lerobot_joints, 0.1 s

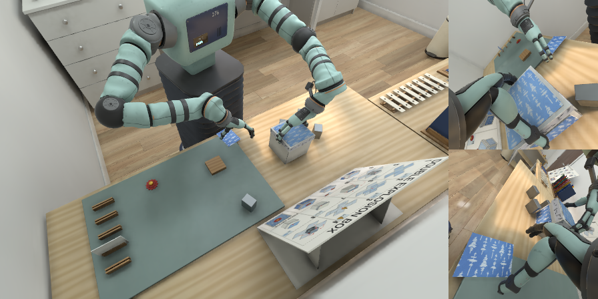R joints 62 65 -76 125 66 -53 39, 401 -126 39, 0 -7 -100, 53 85 -6, 81, tips 13 -19 98, 18 98 99, 3 98 100. L joints 72 22 -46 57 118 -92 -35, 559 3 95, -1 0 -100, 17 98 0, 81, tips 13 23 96, 17 -101 96, 4 -101 98. Torso joints 240. Base. Camera 850 -494 740, -49 34 -80, 63 77 -7
{"right_j1.pos": 61.8, "right_j2.pos": 64.7, "right_j3.pos": -76.0, "right_j4.pos": 124.7, "right_j5.pos": 65.7, "right_j6.pos": -52.7, "right_j7.pos": 38.6, "right_grip.pos": 100, "right_thumb_x.pos": 13.1, "right_thumb_y.pos": -19.1, "right_thumb_z.pos": 98.2, "right_index_x.pos": 17.7, "right_index_y.pos": 97.7, "right_index_z.pos": 99.1, "right_middle_x.pos": 3.3, "right_middle_y.pos": 98.4, "right_middle_z.pos": 100.2, "left_j1.pos": 72.3, "left_j2.pos": 22.1, "left_j3.pos": -46.0, "left_j4.pos": 57.1, "left_j5.pos": 118.4, "left_j6.pos": -92.2, "left_j7.pos": -34.5, "left_grip.pos": 100, "left_thumb_x.pos": 12.8, "left_thumb_y.pos": 22.9, "left_thumb_z.pos": 95.9, "left_index_x.pos": 17.1, "left_index_y.pos": -100.5, "left_index_z.pos": 96.3, "left_middle_x.pos": 3.6, "left_middle_y.pos": -100.7, "left_middle_z.pos": 98.2, "t1.pos": 240.1, "forward.pos": 0.0, "left.pos": 0.0, "turn_left.pos": 0.0}

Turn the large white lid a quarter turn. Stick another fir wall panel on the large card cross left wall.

{"right_j1.pos": 57.3, "right_j2.pos": 63.5, "right_j3.pos": -73.0, "right_j4.pos": 129.0, "right_j5.pos": 55.9, "right_j6.pos": -61.1, "right_j7.pos": 57.0, "right_grip.pos": 100, "right_thumb_x.pos": 12.6, "right_thumb_y.pos": -19.5, "right_thumb_z.pos": 98.5, "right_index_x.pos": 17.7, "right_index_y.pos": 98.0, "right_index_z.pos": 99.2, "right_middle_x.pos": 3.3, "right_middle_y.pos": 98.8, "right_middle_z.pos": 100.3, "left_j1.pos": 72.2, "left_j2.pos": 22.0, "left_j3.pos": -46.0, "left_j4.pos": 57.0, "left_j5.pos": 118.4, "left_j6.pos": -92.1, "left_j7.pos": -34.6, "left_grip.pos": 100, "left_thumb_x.pos": 12.4, "left_thumb_y.pos": 22.5, "left_thumb_z.pos": 96.1, "left_index_x.pos": 17.4, "left_index_y.pos": -97.8, "left_index_z.pos": 98.4, "left_middle_x.pos": 3.0, "left_middle_y.pos": -99.7, "left_middle_z.pos": 98.9, "t1.pos": 240.1, "forward.pos": 0.0, "left.pos": 0.0, "turn_left.pos": 0.0}
